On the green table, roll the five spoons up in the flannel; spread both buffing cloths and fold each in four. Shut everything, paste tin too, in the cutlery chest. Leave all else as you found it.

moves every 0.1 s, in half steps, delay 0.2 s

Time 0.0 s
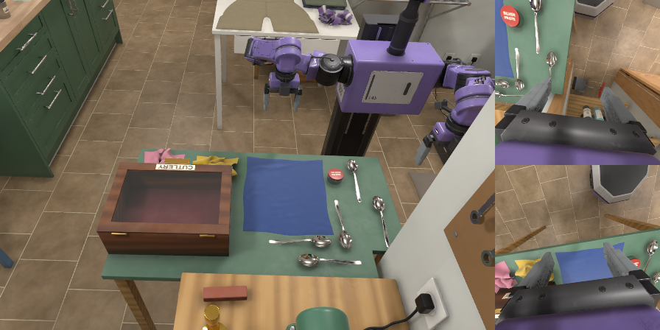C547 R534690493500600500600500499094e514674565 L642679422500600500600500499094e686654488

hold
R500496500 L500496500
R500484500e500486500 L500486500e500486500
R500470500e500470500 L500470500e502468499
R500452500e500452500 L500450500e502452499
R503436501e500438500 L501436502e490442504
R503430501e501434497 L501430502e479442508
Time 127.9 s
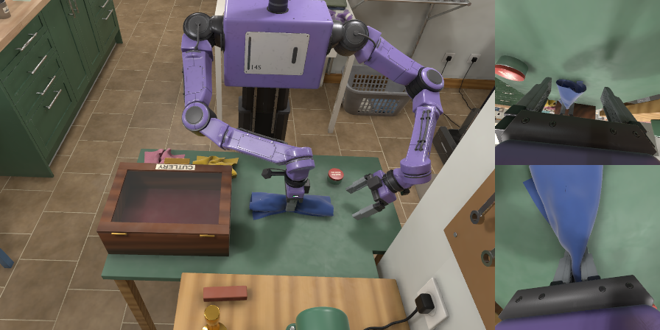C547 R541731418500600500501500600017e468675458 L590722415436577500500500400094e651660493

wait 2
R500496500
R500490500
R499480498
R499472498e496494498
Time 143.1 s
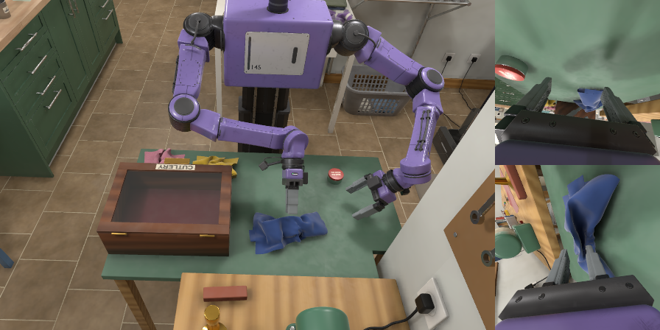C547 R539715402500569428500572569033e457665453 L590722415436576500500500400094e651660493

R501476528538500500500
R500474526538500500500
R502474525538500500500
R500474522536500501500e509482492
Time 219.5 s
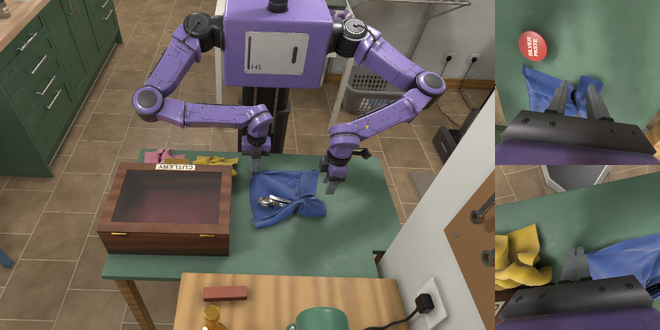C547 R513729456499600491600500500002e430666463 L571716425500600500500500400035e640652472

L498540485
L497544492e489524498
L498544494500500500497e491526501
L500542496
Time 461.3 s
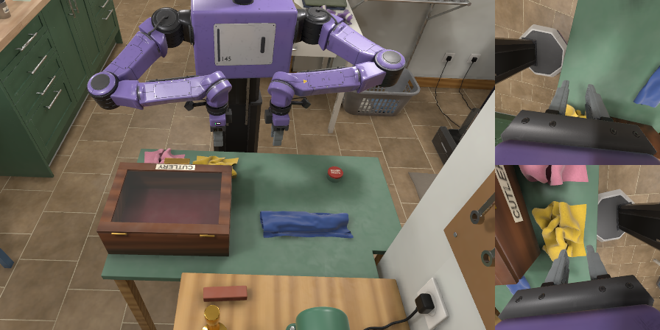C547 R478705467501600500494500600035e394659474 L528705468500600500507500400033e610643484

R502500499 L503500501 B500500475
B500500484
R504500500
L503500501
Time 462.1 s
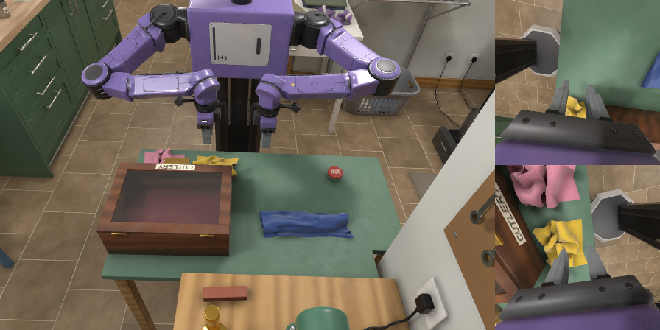C547 R472705469500600500502500600035e389659482 L521705466500600500499500400033e604643475

R496504500 L489504502
R490508499 L478510502
R481516500 L462518503
R474524500500498500500 L450524503
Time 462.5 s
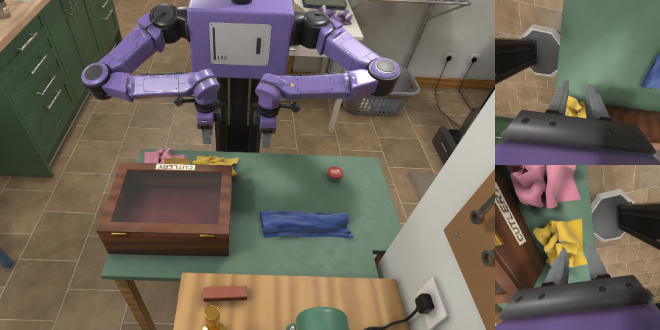C547 R471706469500600500502500600035e389660483 L520705466500600500499500400033e603643475

R471532499 L441532504e444522467
R471538499 L439536505500498500500e443528470
R476542499 L442542506e443534474
R478544500500498500497 L447544506
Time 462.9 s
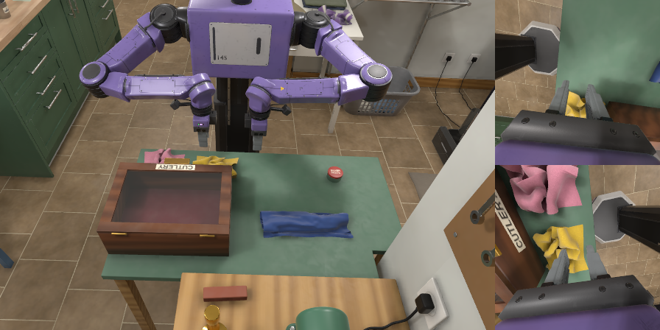C547 R467710469501600500501500600035e385661487 L512710466500600500499500400033e595646469

R483548499 L451548505
R486550500e493522526 L456550505
R490552499e498524523 L462552503
R494554502e501526521 L466556503
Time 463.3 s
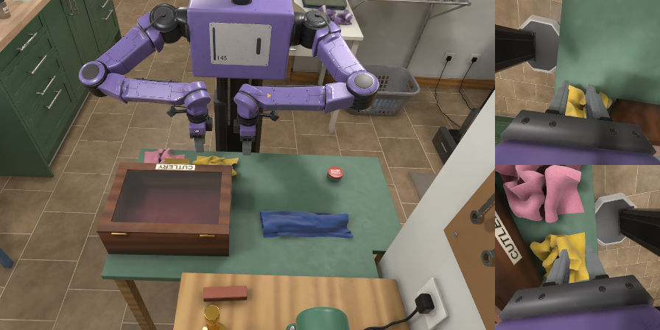C547 R464717469500600500500500600032e383664491 L504717467501600500500500400033e587651466

R497554502 L473556503
R498554501 L478552502
R500546500 L482544502e482532505
R500536500 L488536500
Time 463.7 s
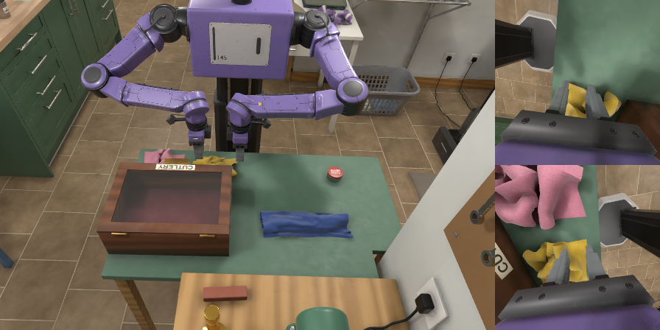C547 R463726469500600500500500600032e383667494 L499726467501600500500500400033e581656466

R500522500
L497512499
hold
hold
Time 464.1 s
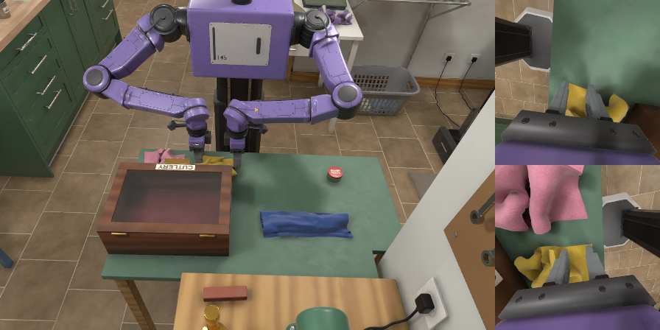C547 R463731469500600500500500600032e384669495 L497731467500600500500500400033e579659466

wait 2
R500502500
R500504500 L500502500
L500504500
R500506500 L500506500
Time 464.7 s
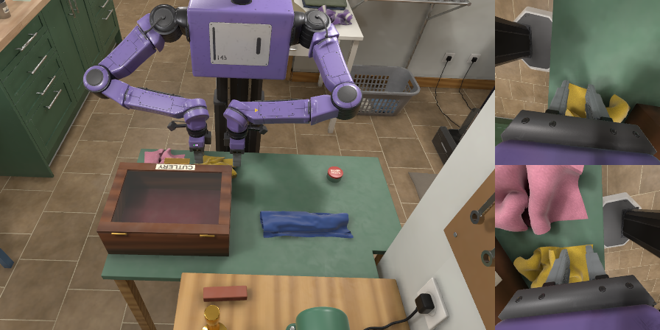C547 R463731469501600500500500600032e383669495 L497731467500600500500500400033e579659466

L500506500
R500506500 L500506500
L500506500
R500504500501500502497 L500508500500498500494
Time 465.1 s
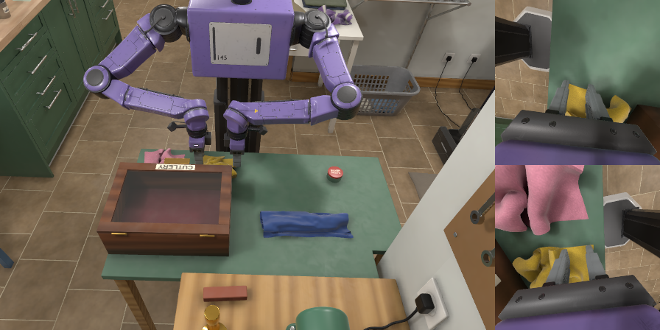C547 R463731469501600500500500600032e384669495 L497732468500600500500500400033e579660466

hold
L502506499
hold
R500504500502500499496 L501504497500500500497
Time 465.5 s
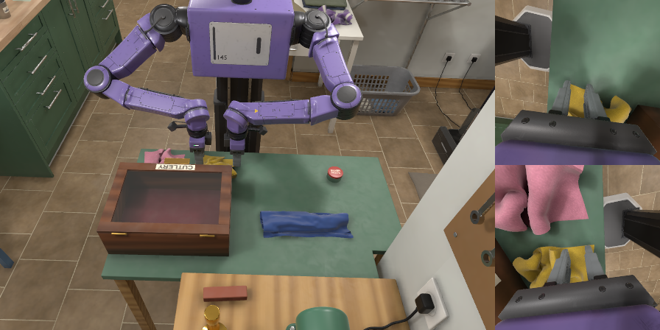C547 R463732469500600499500501600029e384669495 L497732468500600500500500400027e579660466

R499504498
R499504498502500499495 L502504496500500500494
hold
R499504498500500500496 L502504496502500499497
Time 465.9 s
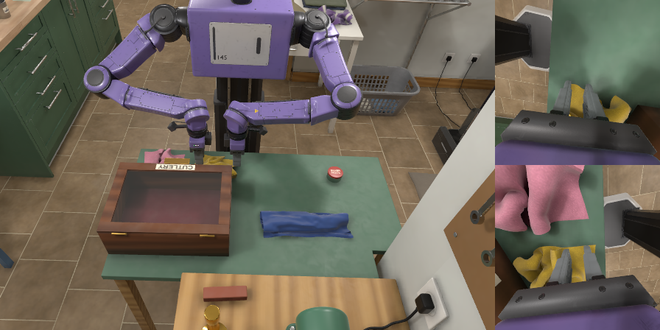C547 R463731469500600500500500600021e384669495 L497732467500600500500500400019e579660466

R501504497 L501504494
R501504497501500502496 L501504494500500500495
R500504496
R500504496503500501496 L501504494500500500497
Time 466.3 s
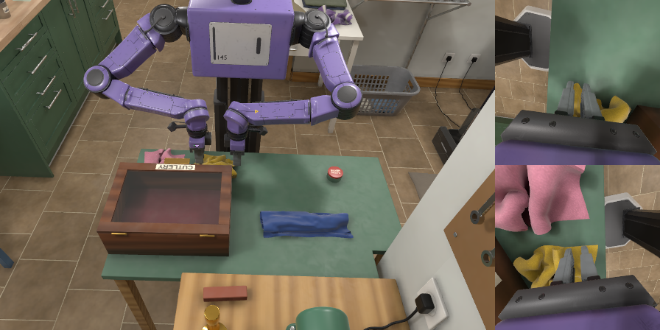C547 R463732468500600499500501600013e384669495 L497732467500600500500500400012e579660466

hold
R501506497502500499495 L500504496500500500495
L500504496499500498495
R501504497 L501506494
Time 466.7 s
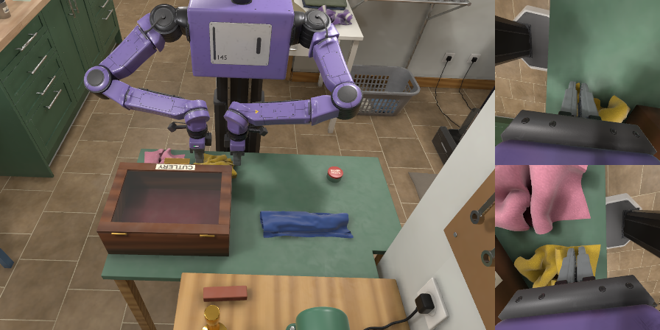C547 R463732468500600500500500600000e384669494 L497732467500600500500500400002e580660466

hold
hold
L501504497
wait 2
L501506497
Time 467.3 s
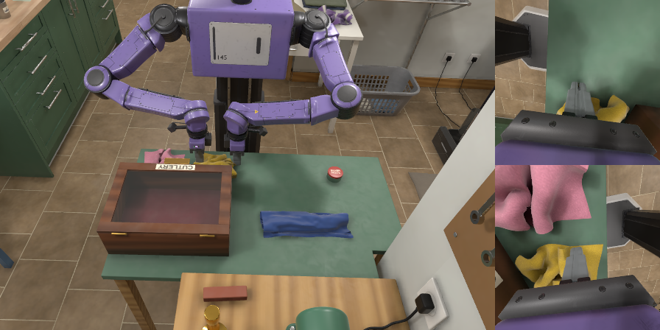C547 R463731468500600500500500600000e384669494 L497732466500600500500500400002e579659466

hold
hold
R499506498 L501504497
hold
R499504498
L501506497
hold
hold
hold
L501504497
R499506498
hold
L501506497
R499504498
hold
hold
L501504497
R499506498
hold
L501506497
R499504498
hold
hold
hold
L501504497
R499506498
hold
L501506497
R500504500
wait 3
R499506498 L501504497
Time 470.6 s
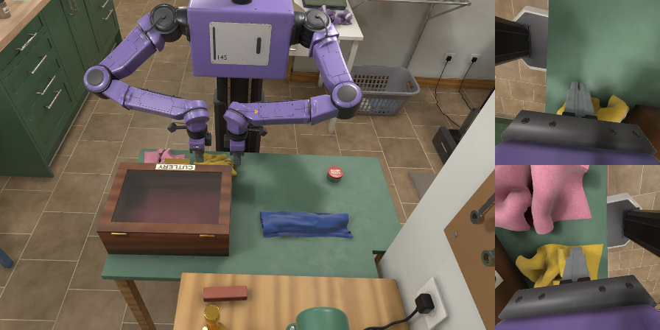C547 R463731468500600500500500600000e384669494 L497732466500600500500500400002e579659466

hold
R499504498
L501506497
hold
hold
R499506498
hold
L501504497
R499504498
L501506497
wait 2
R500498500
R500492500500500500508
R499484503
R499480506500500500513
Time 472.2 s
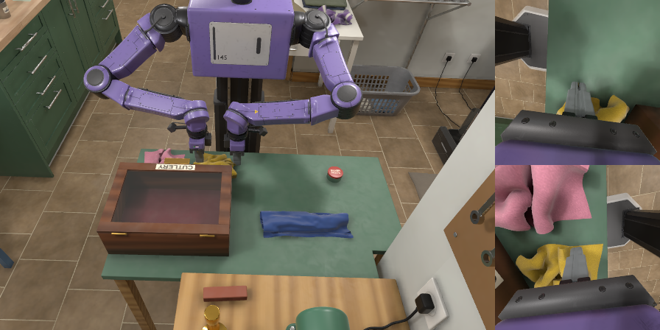C547 R463731468500600500500500600006e384669494 L497732466500600500500500400002e579659466

R500482512
R501490521500500500514
R503496527
R501500528
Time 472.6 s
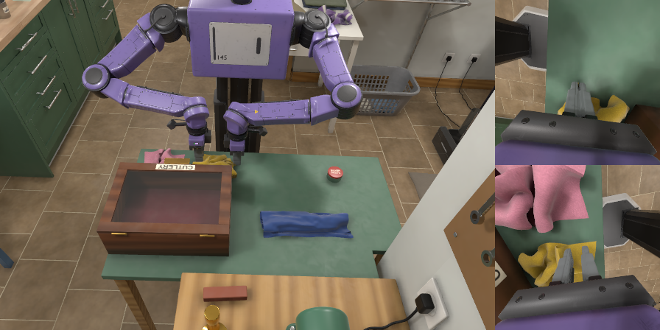C547 R463728469500600500500500600033e383667494 L497732466500600500500500400002e579659466

R501506523
R499514517
R499518510e501512509
R500518504e501514509
